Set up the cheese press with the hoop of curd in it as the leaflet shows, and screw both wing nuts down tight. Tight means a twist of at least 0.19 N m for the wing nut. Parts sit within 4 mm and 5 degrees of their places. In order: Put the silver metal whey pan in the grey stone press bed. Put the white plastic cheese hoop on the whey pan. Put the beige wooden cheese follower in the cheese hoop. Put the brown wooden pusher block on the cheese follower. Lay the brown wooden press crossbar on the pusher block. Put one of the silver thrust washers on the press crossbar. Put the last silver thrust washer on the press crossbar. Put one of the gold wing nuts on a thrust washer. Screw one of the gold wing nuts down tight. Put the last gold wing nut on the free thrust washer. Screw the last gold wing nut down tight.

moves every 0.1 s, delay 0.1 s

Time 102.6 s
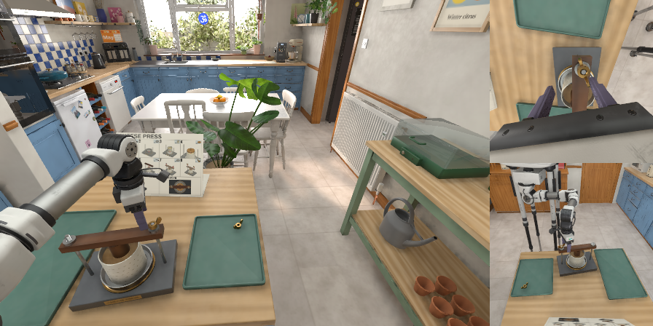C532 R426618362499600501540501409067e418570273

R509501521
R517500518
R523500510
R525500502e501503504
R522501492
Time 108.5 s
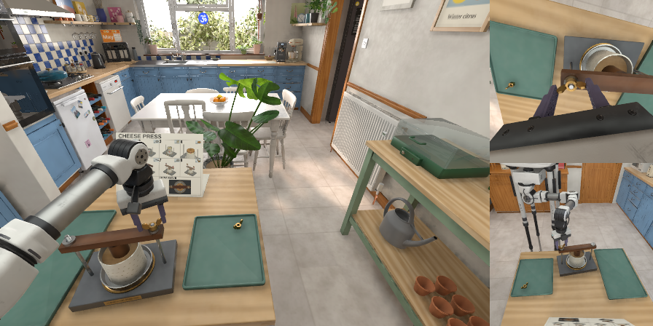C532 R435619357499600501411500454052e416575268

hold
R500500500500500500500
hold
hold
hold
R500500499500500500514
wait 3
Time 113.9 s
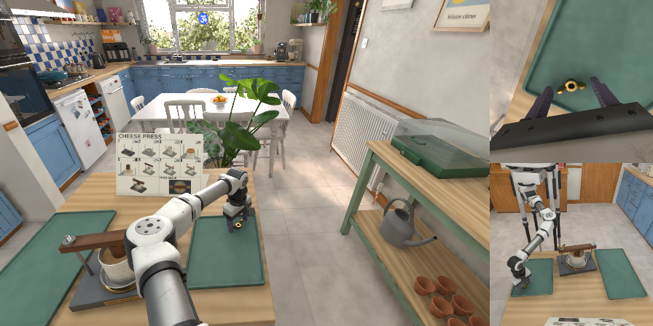C532 R495668400500600502433501426072e454593319

hold
R500500500500500500460
R500500500500500500460
R500500500500500500490
R500500500500500500490
R500496500500500500490
R500489500
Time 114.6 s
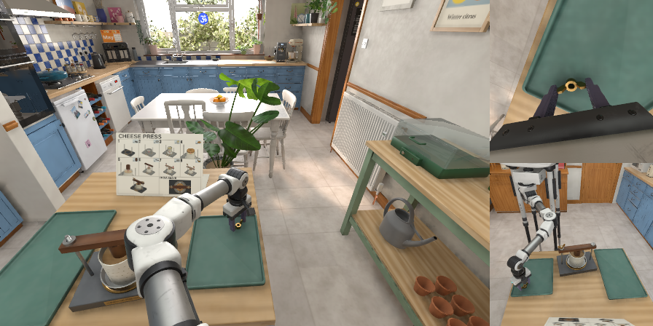C532 R495668400500600502433501426052e453592319

R499478500500498500500
R497467499500496500500
R491457496500494500500
R484451493500492500500
R476452489499491500500
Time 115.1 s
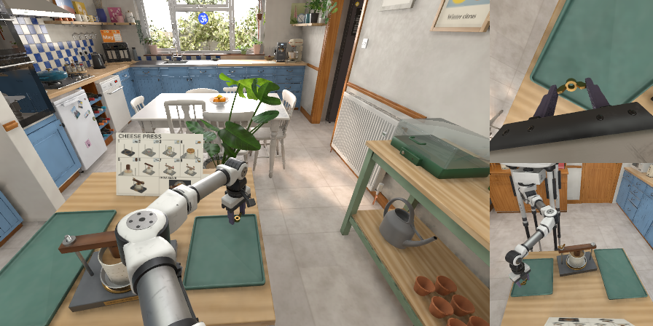C532 R492653399500600502438502421052e449583317

R469456486499491500500
R463462482499491500500
R459467480500492500500
R456470479500492500500
R455471479500492500500
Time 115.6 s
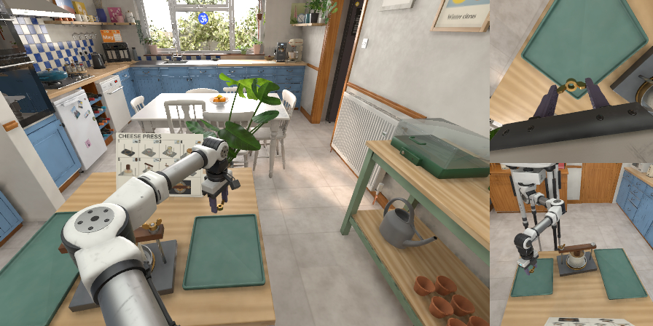C532 R474632390499600502451502413052e436572304

R455472479499492500500
R455473479499492500500
R455475479499492500500
R454476478500492500500
R453478477500492500500
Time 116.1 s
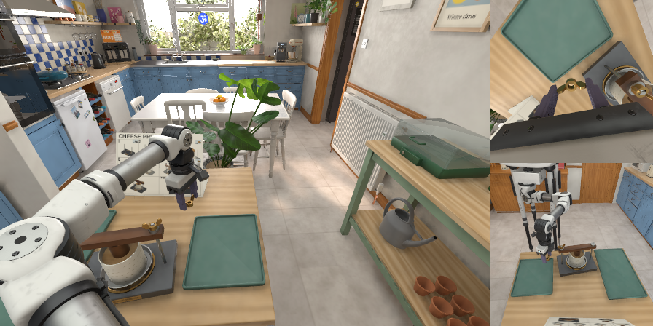C532 R451618379499600501464501407052e427565289

R451481477500492500500
R451483477500492500500
R451486477500491500500
R450488476500492500500
R449490476500492501500
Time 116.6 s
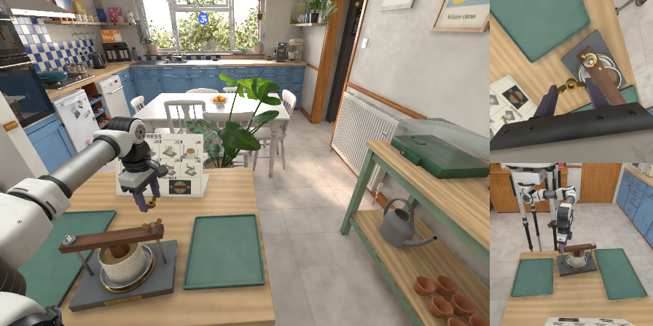C532 R426609367499600502479502402052e421562275

R449493476500492501500
R449495476499492500500
R449496476499492500500
R449497476500492500500
R450498476500492501500
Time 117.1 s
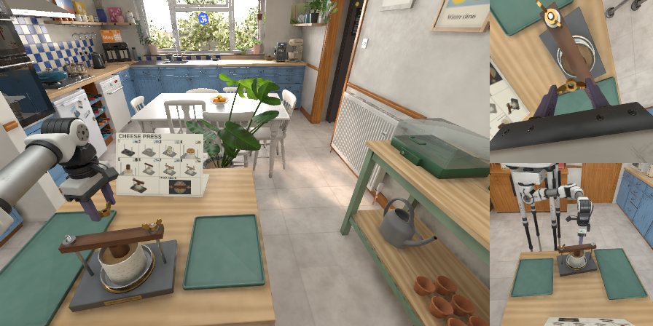C532 R399606355499600501493501400052e418562266

R452500477500492500500
R462506482500493500500
R478514489500494501500
R491517496500497501500
R498515499
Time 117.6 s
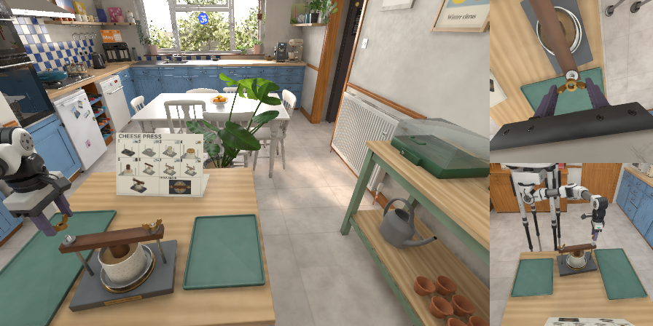C532 R381609346499600501505501400052e416564262

R500510500
hold
R500501500
hold
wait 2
R501501500
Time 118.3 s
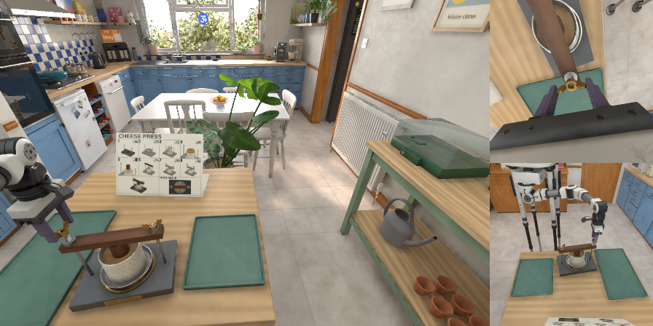C532 R380613346499600501505501400052e416566262

R501503501
R501505501
R500506501
R500505500
R500505500
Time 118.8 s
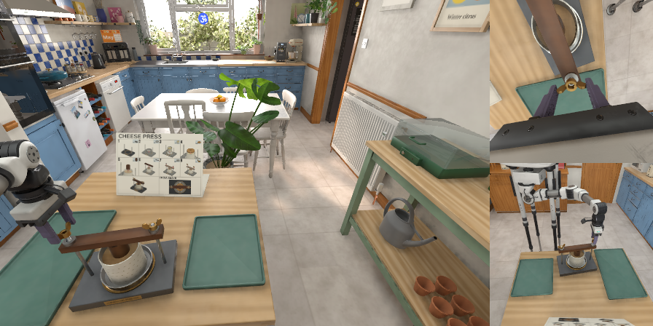C532 R381615346499600501505501400052e416567262

R500505500
R500505500
R500505500
R500504500
R500503500
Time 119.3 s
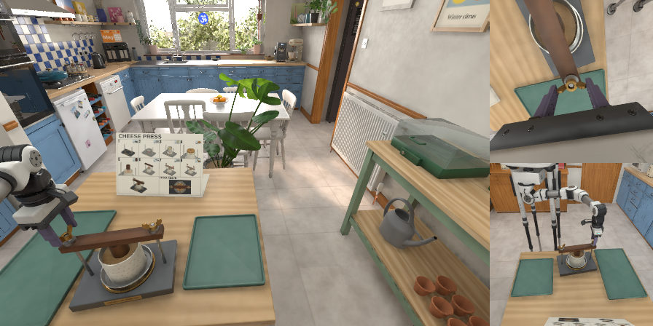C532 R381618346499600501505501400052e416568262

R501502500
R501503500
R501500500
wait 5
R501500500500522500500
R501500500500545500500
R501500500500556500500
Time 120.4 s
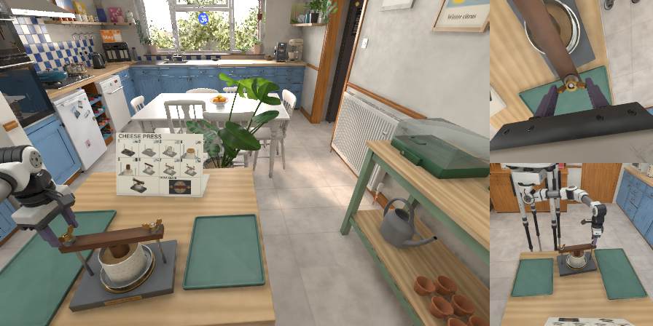C532 R381618346498600501476501403052e416568262

R501500500500553500514
R501500499500535500500
R501500499500515500500
hold
hold
